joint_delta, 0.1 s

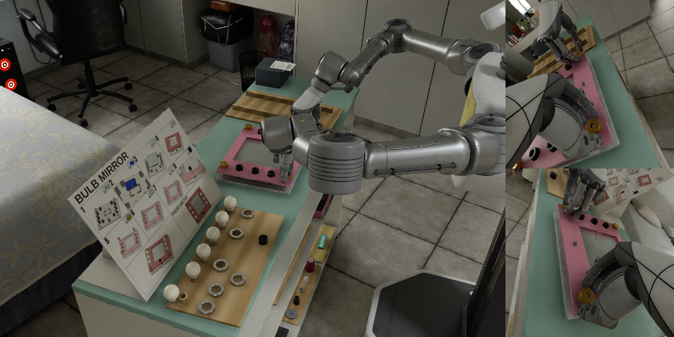R joints 65 60 -69 126 63 -54 29, 579 -96 881, 1 -2 -100, 56 83 -1, 25, tips 15 30 134, 26 71 135, 7 72 135, -11 46 61. L joints 87 66 -93 119 102 -35 -17, 572 136 879, 0 2 -100, -18 98 2, 22, tips 16 -32 134, 26 -70 135, 6 -71 134, -11 -47 60. Torso joints 635. Base. Camera 242 1255 1740, 29 -76 -59, -93 -36 -1

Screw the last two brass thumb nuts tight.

R541502490441714545203501t500499501i500500500m500501501r500497507 L473524479569199526895496t501496499i500501500m500500500r500501500 B500500500
